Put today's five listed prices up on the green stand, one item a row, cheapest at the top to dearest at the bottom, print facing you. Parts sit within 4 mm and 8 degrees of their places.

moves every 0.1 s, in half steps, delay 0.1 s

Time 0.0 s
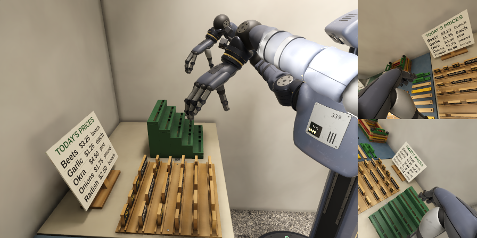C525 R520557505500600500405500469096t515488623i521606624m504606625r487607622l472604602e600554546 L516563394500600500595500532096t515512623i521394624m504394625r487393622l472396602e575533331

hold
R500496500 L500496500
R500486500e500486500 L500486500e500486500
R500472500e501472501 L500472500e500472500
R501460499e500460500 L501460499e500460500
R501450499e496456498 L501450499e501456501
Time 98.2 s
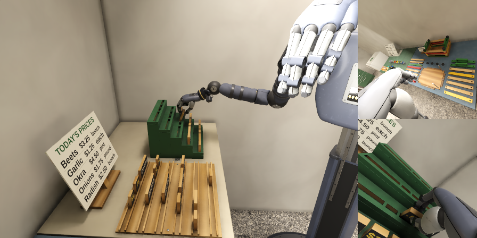C525 R499623533465593514407464507007t515536624i524558625m506558625r490543556l478542551e613595503 L548528340500600500572500570096t515512623i521394624m504394625r487393622l472396602e628499309

R502500493499500490500
R493502496495498483500
R487506504491498479500
R486510508486498477500
R484512510485498476500
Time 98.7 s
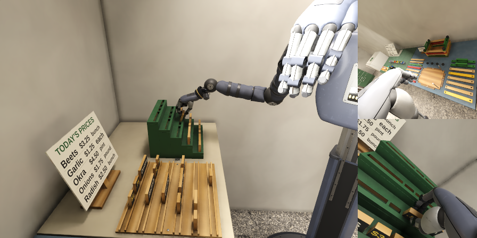C525 R498624532477597509403476508007t515536625i524558625m506558625r490543556l478542551e609592506 L548528340500600500572500570096t515512623i521394624m504394625r487393622l472396602e628499309

R487514510486498477500
R491510505
hold
R500502500500500500500
hold
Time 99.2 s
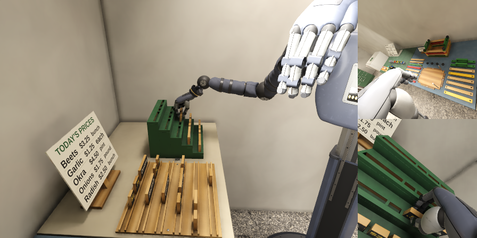C525 R496626533489599501401489508007t515536625i524558625m506558625r490543556l478542551e601587511 L548528340500600500572500570096t515512623i521394624m504394625r487393622l472396602e628499309

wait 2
Rt501508498i499496499m500496499
R503498500t500501500i500501500m500500501
Rt500498500i500502500m500501500
R503494500t500497500i500502500m500502499
R503470497t500496500i500503500m500503499
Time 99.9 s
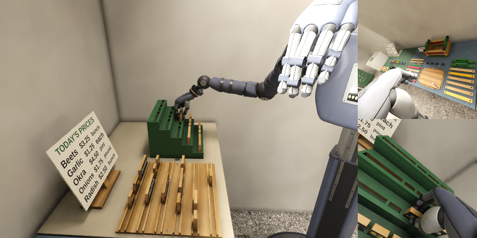C525 R496626533489599501401489508010t515535625i524560626m507560626r490543556l478542551e601587511 L548528340500600500572500570096t515512623i521394624m504394625r487393622l472396602e628499309

R502446493t500495500i500504500m500504500r500499502l500499501
R495434469500500503500i500503500m500504500r500497503l501497503
R490438440500500506500i500502500r500498506l500499504
R486462416501500510500t500498500i500502500r500499504l500499503
R484486402501500513500m500501500r500500503l500501504
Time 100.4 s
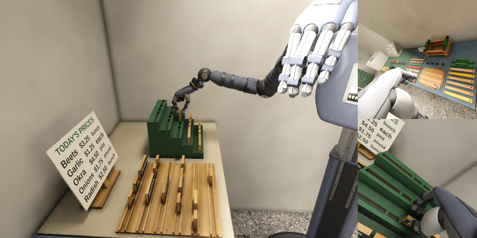C525 R495613527487599501401487508020t514530625i524564626m507565625r490540559l478540553e602585512 L548528341500600500572500570096t515512623i521394624m504394625r487393622l472396602e628499310

R483496395500498514500r500500502l501499504
R483496395500498511500r500500502l501499504
R484498396r500500502
R480500398r500500502
R477506398499500496500r500500502
